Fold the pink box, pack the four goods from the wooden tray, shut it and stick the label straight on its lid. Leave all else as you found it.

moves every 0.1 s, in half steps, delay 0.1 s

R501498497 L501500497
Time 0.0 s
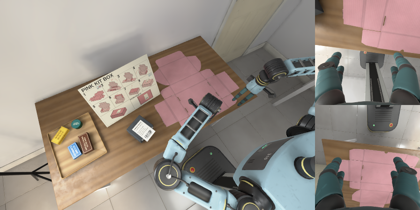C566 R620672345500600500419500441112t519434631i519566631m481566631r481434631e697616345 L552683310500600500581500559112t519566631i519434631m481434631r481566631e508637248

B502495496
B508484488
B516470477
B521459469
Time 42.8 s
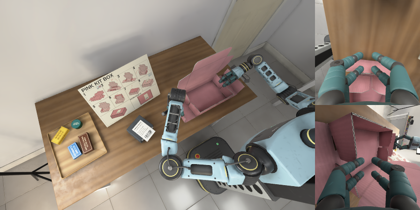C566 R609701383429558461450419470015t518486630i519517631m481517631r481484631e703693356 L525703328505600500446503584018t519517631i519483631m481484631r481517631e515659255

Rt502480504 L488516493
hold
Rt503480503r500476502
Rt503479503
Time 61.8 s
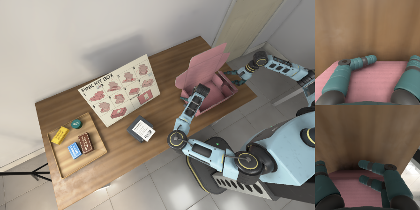C566 R633709388474596486549500413066t518408615i519490616m481489615r481407615e716666367 L557724347495600498451499587066t519592615i519510616m481510615r481593614e525672281

R448480472470500552500m500503504
R461488479472500547500m500505504
R489500492474500544500m500505503
R520512510476500543500m500504501
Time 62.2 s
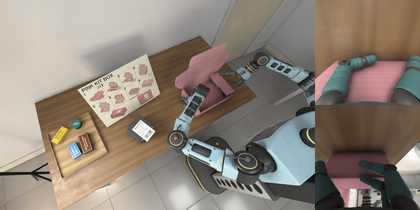C566 R624706383449581471549500413066t518408615i519490616m481491617r481407615e719669365 L557724347494600498451499587066t519592615i519510616m481510615r481593614e525672281

R546526527479502539500m500502499e546500467
R561538535482502536500m500500497e539500470
R559538536486502527500m500498496
R552526528491500518500m500496496
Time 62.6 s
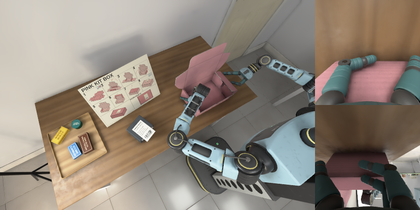C566 R630710387433564462549500413066t518408615i519490616m481492616r481407615e726670360 L557724347494600498451499587066t519592615i519510616m481510615r481593614e525672281

R530506516m500495498
R504484500497500504500m500498501
R488474493m500500502
hold
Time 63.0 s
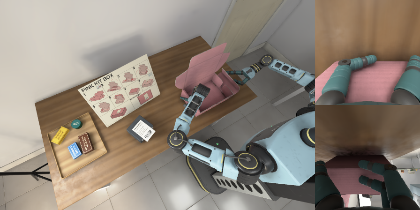C566 R635710389430559461549500413066t518408615i519490616m481488614r481407615e728670358 L557724347494600498451499587066t519592615i519510616m481510615r481593614e525672281

hold
R496496497m500501501
hold
R499500498
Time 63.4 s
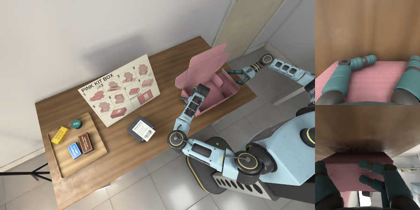C566 R633708389430559461549500413066t518408615i519490616m481489615r481407615e728670358 L557724347494600498451499587066t519592615i519510616m481510615r481593614e525672281

hold
hold
R502500499
hold
R503500501
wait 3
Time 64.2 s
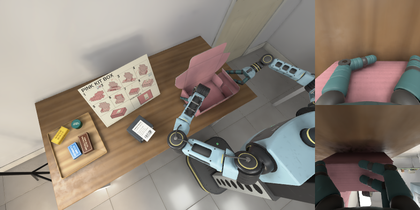C566 R634708389430559461549500413066t518408615i519490616m481490615r481407615e728670358 L557724347494600498451499587066t519592615i519510616m481510615r481593614e525672281

R495520498
R488538497
R481538494
R477522489
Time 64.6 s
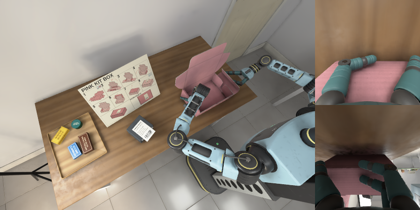C566 R632712389429559460549500413066t518408615i519490616m481489615r481407615e727671358 L557724347494600498451499587066t519592615i519510616m481510615r481593614e525672281

R472494484m500502502
R469472482m500504504
R468460480m500506506
R468458480502498499500m500506506
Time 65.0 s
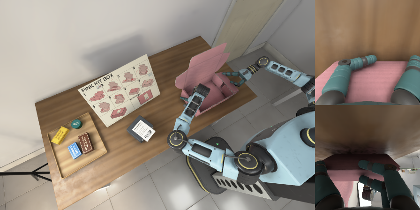C566 R628711387429559461549500413066t518408615i519490616m481489615r481407615e725672359 L557724347494600498451499587066t519592615i519510616m481510615r481593614e525672281

R465464479509498487500m500506505
R462470476516498472500m500503503
R458476474524500457500m500500499e456484537
R456482473530500448500i500500499m500497497e436482547
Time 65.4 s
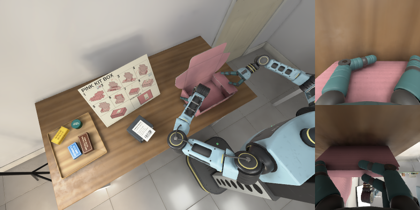C566 R623705383436567463550500413066t519408615i519490616m481494619r481407615e723671361 L557724347494600498451499587066t519592615i519510616m481510615r481593614e525672281

R454486473535500443500m500496497e418484551
R455492475536500441500i500501500e403486552
R462500481533502444500i500502501
R474508488533502449500i500502502
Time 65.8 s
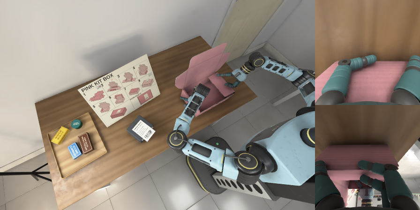C566 R616704379461589477550499413066t519408615i519490615m481490616r481407615e711669369 L557724347494600498451499587066t519592615i519510616m481510615r481593614e525672281

R486516494529500450500i500502503
R494524496528500453500m500501500
R496536497523498460500i500502504
R499546498517498467500i500501503m500503501
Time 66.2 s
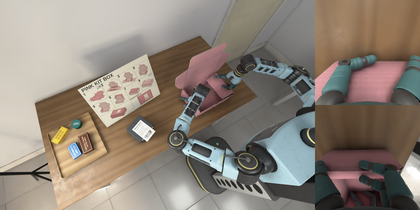C566 R614707379487599493549500413066t519408615i519490616m481489615r481407615e697667374 L557724347494600498451499587066t519592615i519510616m481510615r481593614e525672281

R502556499510498480500m500504503
R504562500m500506505
R507564501499500498500i500501501m500507506
R510564502497500504500i500499497m500501502
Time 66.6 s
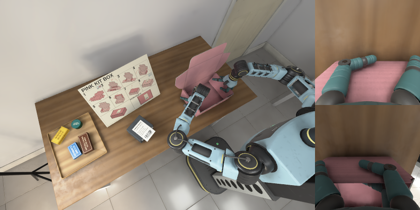C566 R615714379498600500549501413067t519408615i519491618m481490614r481407615e691668374 L557724347494600498451499587066t519592615i519510616m481510615r481593614e525672281

R510562502i500500497m500501504r500498498
R510556502496500502500i500500497
R507546501497500499500i500501497
R506538499i500501499m500505506 Lt499498501i500500499
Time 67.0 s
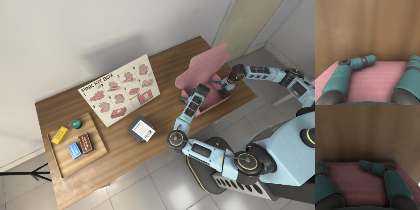C566 R615722379496600499550501413066t519408615i519490614m481487614r481405612e693671373 L557724347494600497451499587066t519592615i519510616m481510615r481593614e525672281

R504532498498500496500i500500501m500508506 Lt499497501
R504534498 Lt499496502
R504534500499500494500i500499503m500501499r500503503
R507532501500500491500m500498496 Lt500504497
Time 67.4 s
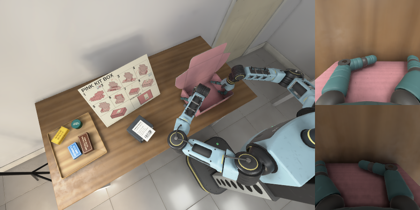C566 R615723379497600500549502413066t519408615i519490615m481493618r481405613e693671373 L557724347494600497451500587061t518588618i519510615m481510615r481593614e525672282

R511530504503500488500i500498502m500496495 Lt501508494i500500501
R515524504506500484500i500499501m500495494r500501500 Lt501508494
R517518507508500480500 Lt502506495i500500502
R517512507507500479500i500501498m500499500 Lt502501499
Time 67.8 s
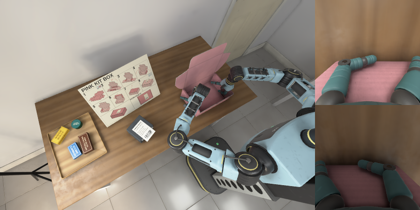C566 R616723380503600504549502413065t519408615i519489617m481489613r481408615e691671373 L557724347494600497451500587069t519595612i519510616m481510615r481593614e525672282

R516510506506500481500i500503498m500501502
R516510506506502484500i500505499m500503505r500500501
Ri500504499m500504505r500503503
R510510502501500493500i500501500m500505505r500504504
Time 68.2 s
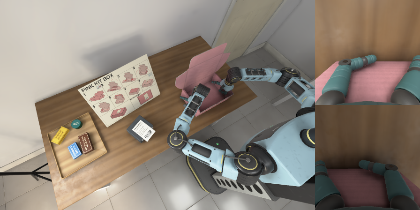C566 R618723381513599509549501413068t519408615i519492615m481489615r481408615e687670374 L557724347494600497451499587069t520595612i519510617m481510615r481593614e525672281

Ri500498500m500505505r500503503
Ri500495500m500505504r500501501
Ri500494500m500504503
Ri500494500m500503501r500497497
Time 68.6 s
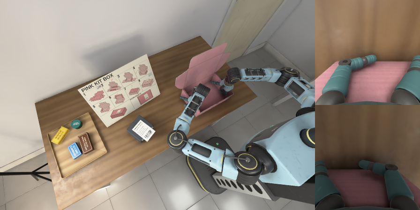C566 R618723381515598510550502413066t519408615i519490615m481491617r481409617e687670374 L557724347494600497451499587069t520595612i519510617m481510615r481593614e525672281

R507514501m500501499r500496495
R507518501i500498501m500500498r500496496
R507522501
R507524501
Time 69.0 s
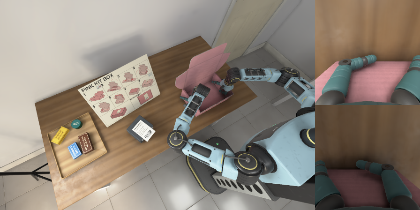C566 R618723381515598510549502413062t519408615i519486616m481491616r481406613e686670374 L557724347494600497451499587069t520595612i519510617m481510615r481593614e525672281

R507528501i500506500m500498500r500504503
Ri500506500m500497500r500507506
R507530501r500508507
R507528501496500500500i500506500m500497499r500508506
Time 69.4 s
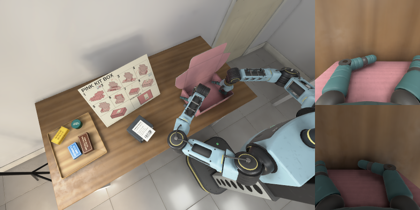C566 R618723381514598510549502413066t519408615i519490616m481490616r481409616e686670374 L557724347494600497451500587069t520595612i519510617m481510615r481593614e525672282

R506528499495500503500i500504499r500505504
Ri500502499r500501501
R506528499495502503500
R504528500493500503500i500494500m500502500r500494495
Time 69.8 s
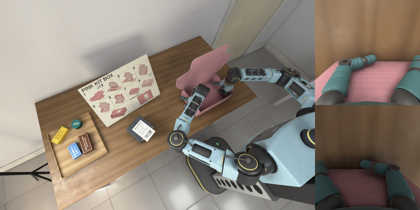C566 R617723381513599509549502413070t519408615i519494615m481488615r481413619e687670374 L557724347494600497451500587069t520595612i519510617m481510615r481593614e525672282

R504526498494500505500
R501522497492500506500i500494500
R500518496492500506500i500494500
R497516495492500506500i500496500
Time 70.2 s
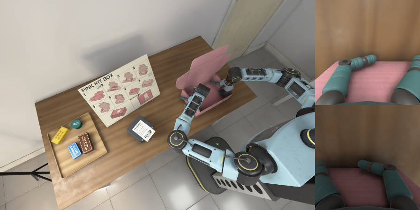C566 R617723380509599507549502413064t519408615i519488615m481490615r481408615e688671374 L557724347494600497451500587069t520595612i519510617m481510615r481593614e525672282

R497514495494500505500i500499500
hold
hold
hold
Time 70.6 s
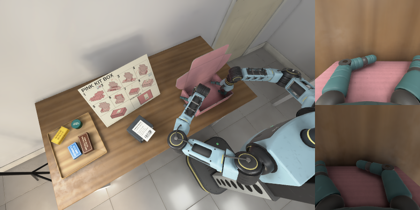C566 R616723380506600505549501413062t519408615i519486616m481490615r481408615e689671373 L557724347494600497451499587069t520595612i519510617m481510615r481593614e525672281

R504506500496500502500 L500504496499500498500
R507496501495500503500 L498496496
R505484502494500505500 L498482496502500495500
R504466498493500508500i500505500 L501466497503500492500t497494505i500500497
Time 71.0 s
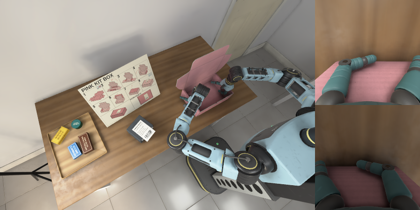C566 R616723380505600504549501413063t519408615i519487616m481490615r481408615e690671373 L557723347495600498451500587069t520595612i519510617m481510615r481593614e525672281

R501446497493500508500i500504500 L504444498505500491500t498496504i500500498
R502430495495500507500i500503500 L504428498503500492500
R500424496 L503418496
R501422497 L501412497501498497500t500501499
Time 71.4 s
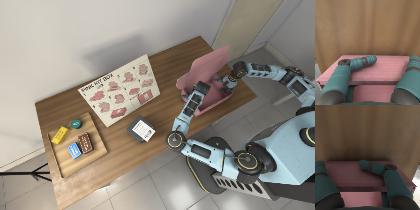C566 R616714380500600501549500413066t519408615i519490616m481490615r481408615e692669374 L557714347499600500450500587065t518592616i519510615m481510615r481593614e523669280

R502418499e493458512 L489400492502492499500e484446503
R501414497e494444516 L473390486505482502500e473426486
R507422492501512502500e503448512 L448394470514460502500e461420452
R511436486501526506500e520454508 L425408456521436503500
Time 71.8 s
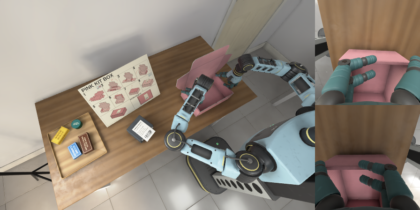C566 R616701380500600500549500413066t519408615i519490616m481490615r481408615e691663376 L555698346499600502445498584066t518592615i519510615m481510615r481593614e521661280

R520454477501546511500e537466502 L405420446527420505500
R525466470500562513500e546476498 L396428441529412504500
R533476466501574515500 L391430440529410506500
R534482466502578517500 L391432440529408506500
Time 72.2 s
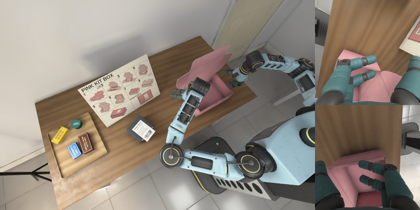C566 R619693376494600502524503403066t519408615i519490616m481490615r481408615e696656377 L539684338493599516415486551066t518592615i519510615m481510615r481593614e514652265

R535486463502580517500 L391430440529408506500
R536490460500580518500 L392432441529408506500
R535496463500580518500 L392432441529408506500
R536504465500580518500 L392432441529408506500
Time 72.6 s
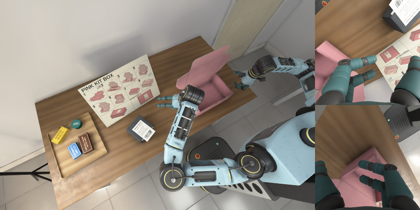C566 R624690371486599508479505402066t519408615i519490616m481490615r481408615e705655375 L521673329480595525402479499066t518592615i519510615m481510615r481593614e513648247

R533512468502576517500 L392430441529408506500
R529516473501568515500 L392432441530410508500
R520512481501548511500 L396434446529414506500
L405440451528420507500
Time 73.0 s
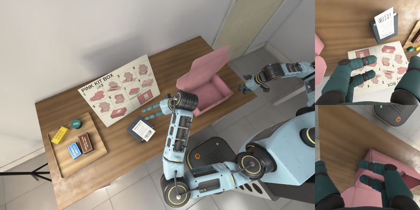C566 R629692366481597516441502419066t519408615i519490616m481490615r481408615e712656372 L503662320463589526417482447066t518592615i519510615m481510615r481593614e515644237

R505504496499510503500 L423452460521434506500
L443464470515452504500
L467478483508470503500
L484488490505484502500
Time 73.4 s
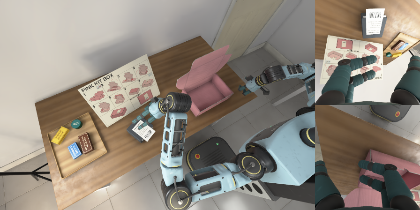C566 R630693365481597517435500424066t519408615i519490616m481490615r481408615e714657371 L490654314453586522441488420066t518592615i519510615m481510615r481593614e516643234

hold
hold
hold
L502498499
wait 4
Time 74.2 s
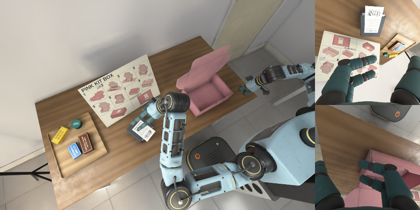C566 R630693365481597517435500424066t519408615i519490616m481490615r481408615e714657371 L488653313452585521445489417066t518592615i519510615m481510615r481593614e516643235

R504498498 L504498494
L504496494
hold
hold
hold
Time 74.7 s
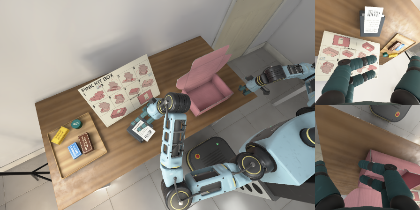C566 R630693365481597517435500424066t519408615i519490616m481490615r481408615e714657371 L488653312452585521445489417066t518592615i519510615m481510615r481593614e516643234

hold
B500502501
B501508502
B502515504
B503523506
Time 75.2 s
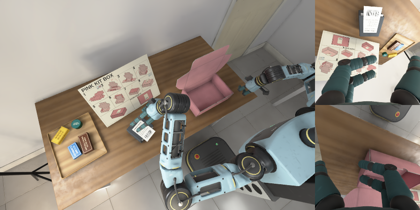C566 R629693365480597517435500424066t519408615i519490616m481490615r481408615e712657371 L487652311451585521446489417066t518592615i519510615m481510615r481593614e515643233

B504531508
B505538510
R498498496 B506544511
B506549513
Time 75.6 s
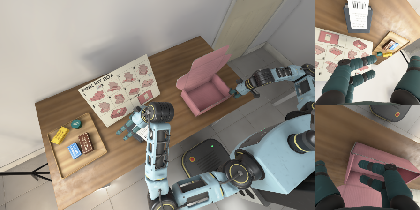C566 R612693359480597516437500422066t519408615i519490616m481490615r481408615e698657368 L472652302451585519448489415066t518592615i519510615m481510615r481593614e503643225

B507554514
B507558515
B508561516
B508563517
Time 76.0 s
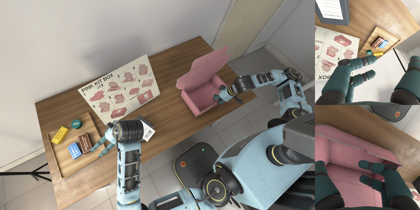C566 R585693348479597515441500419066t519408615i519490616m481490615r481408615e672657361 L447652285450585517452489413066t518592615i519510615m481510615r481593614e483643211

B508565517
B508566517
B508565517
B508564517
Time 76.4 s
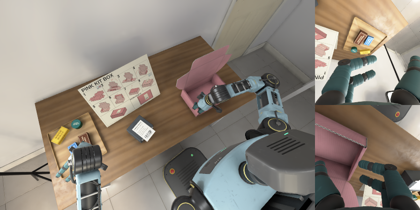C566 R554693334479597514445500416066t519408615i519490616m481490615r481408615e640657352 L420653263449585515456489411066t518592615i519510615m481510615r481593614e460643192

B507562516
B507559515
B507554514
B506550513
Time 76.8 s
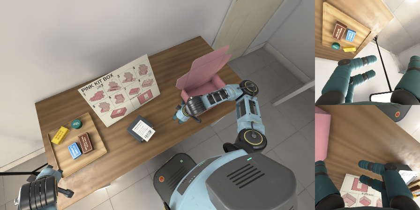C566 R526692319478597514449501414066t519408615i519490616m481490615r481408615e610657341 L395653242449585512461489409066t518592615i519510615m481510615r481593614e438643172

B506544512
B505538510
B504531508
B503525506
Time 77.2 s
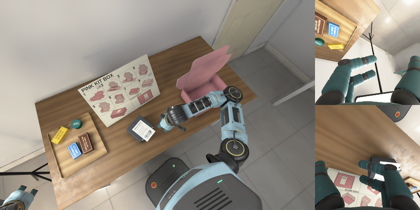C566 R506693308478597513452501412066t519408615i519490616m481490615r481408615e589657332 L378653227448585510464489407066t518592615i519510615m481510615r481593614e423643157

B502517505
B501509503
B503504502
B510506506
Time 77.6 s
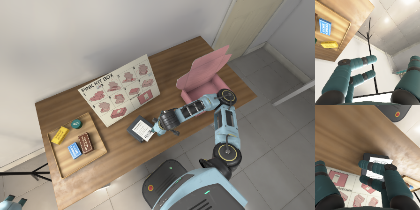C566 R500692304477597513453501412066t519408615i519490616m481490615r481408615e581657328 L373653221448585510465489407066t518592615i519510615m481510615r481593614e417643151

B521512513
B532519520
B540525525
B547529529
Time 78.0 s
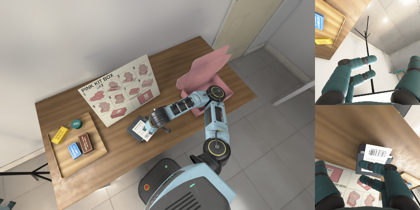C566 R485692306476597511457500410066t519408615i519490616m481490615r481408615e567657333 L362652218447585507469489405066t518592615i519510615m481510615r481593614e410643150

B551532532
B552533533
B551532532
B547529530
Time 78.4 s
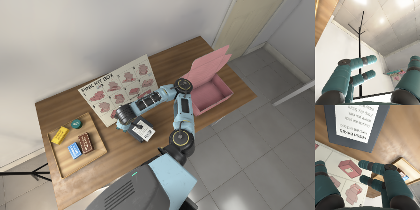C566 R450693308476597509466500406066t519408615i519490616m481490615r481408615e530657342 L336653208447585502478489403066t518592615i519510615m481510615r481593614e392643145

B540525526
B532519520
B522513514
B510506507
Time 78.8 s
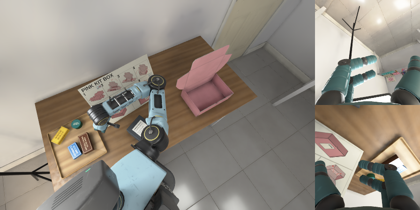C566 R424693307476597507473501404066t519408615i519490616m481490615r481408615e500657348 L317653199448585499486489402066t518592615i519510615m481510615r481593614e377643140

hold
hold
hold
hold
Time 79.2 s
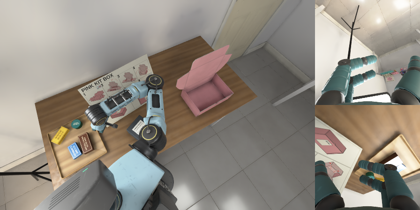C566 R423692307475597507474500403066t519408615i519490616m481490615r481408615e495657348 L318652198447585498486489402066t518592615i519510615m481510615r481593614e375643139

hold
hold
hold
hold
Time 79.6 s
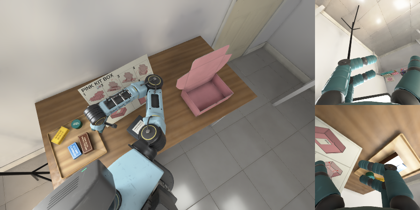C566 R422693307475597507474500403066t519408615i519490616m481490615r481408615e495657348 L316653198447585498486489402066t518592615i519510615m481510615r481593614e375643139

hold
hold
Rt500518511i500532515m500532515r500529515 L505510520501492497500t500479513i500471514m500470514r500470516
Rt500526516i500574516m500574516r500526516 L509524542505484496500t500462516i500445516m500445516r500461517
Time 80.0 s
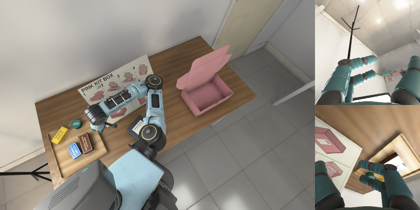C566 R422693307475597507474500403066t519408615i519491616m481490616r481408615e495657348 L317653198447585498487489401066t518592615i519510615m481510616r481593615e375643139

Ri500568515m500565516 L513542574509472491500
Ri500552502m500550503 L518558600512464488500t500477506r500479505
Ri500525496m500526496 L521574625515454484500t500485501r500486501e438526606
L525584643515446481500t500489500r500488500e440514620
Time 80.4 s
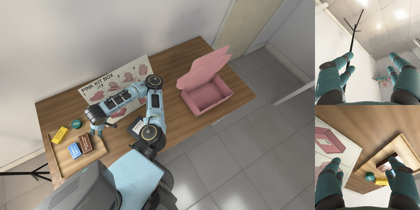C566 R422693307475597507474500403109t519433631i519559634m481556634r481433630e495657348 L319660210453588494502494400079t518555631i519459631m481459632r481556631e369645147

Rm500507498 L529588652517442481500t500498501i500504500m500504500r500496501e449496625
Ri500502499 L534586657517442481500t500491501i500518499m500518499r500483501e459484627
L543580657520440481500t500497500i500503500m500503500r500497500e470484630
Re501502502 L553572659520440481500t500488499i500511499m500510499r500486499e481486636
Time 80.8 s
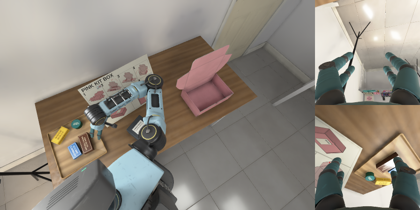C566 R422693307475597507474500403112t519434631i519566631m481566631r481434631e495656348 L323675235466593489534501406065t519545632i519464631m481464631r481544632e360646167

L562564659520440481500t500501499i500489500m500489500r500503499e492498639
L570558659520440481500e505508642
L575554659520440481500
L579554658522440481500i500495500
